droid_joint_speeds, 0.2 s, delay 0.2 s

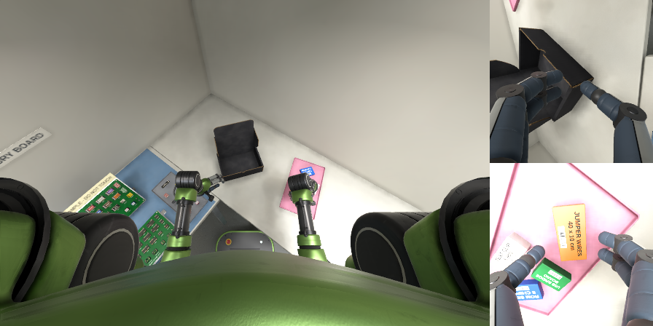R joints 0 -20 110 -39 -81 -102, 350 -289 68, -1 0 -100, -26 96 0, 67, tips 0 -43 145, 12 41 147, -12 41 146. L joints -1 -20 116 4 -93 -51, 397 131 120, 43 -56 -71, -43 56 -71, 22, tips 0 20 145, 12 -19 147, -12 -20 147. Torso joints 812. Base. Head 0 63. Camera 94 0 938, 45 0 -89, 0 -100 0

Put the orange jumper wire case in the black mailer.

[0.00, 0.03, -0.15, -0.02, 0.09, 0.07, 0.50, 0.000, 0.000, 0.000, 0.000, 0.000, 0.000, 0.000, 0.000, 0.000, 0.00, 0.00, 0.00, 0.00, 0.00, 0.00, 0.82, 0.000, 0.000, 0.000, 0.000, 0.000, 0.000, 0.000, 0.000, 0.000, 0.000, 0.000, 0.000, 0.00, 0.00, 0.00]
